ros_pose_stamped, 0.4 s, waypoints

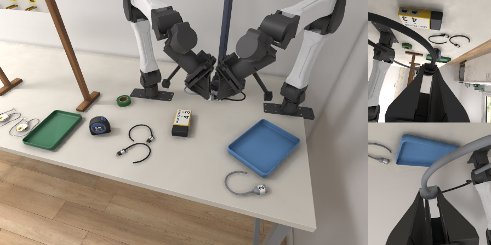R 273 -22 190, 3 75 -66, -100 2 -3, 23. L 276 24 193, -4 -75 -66, 100 -7 2, 17. Camera 879 46 630, -71 -17 -68, -21 98 -2
right_pose: {position: {x: 0.2734, y: -0.0218, z: 0.1901}, orientation: {x: -0.641, y: 0.648, z: 0.280, w: 0.303}}
right_gripper: {position: 0.0231}
left_pose: {position: {x: 0.2756, y: 0.0236, z: 0.1929}, orientation: {x: 0.669, y: 0.620, z: -0.293, w: 0.286}}
left_gripper: {position: 0.0167}

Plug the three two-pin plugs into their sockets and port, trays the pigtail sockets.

right_pose: {position: {x: 0.2742, y: -0.0231, z: 0.1893}, orientation: {x: -0.642, y: 0.647, z: 0.278, w: 0.303}}
right_gripper: {position: 0.0131}
left_pose: {position: {x: 0.2765, y: 0.0212, z: 0.1922}, orientation: {x: 0.665, y: 0.626, z: -0.296, w: 0.280}}
left_gripper: {position: 0.0067}
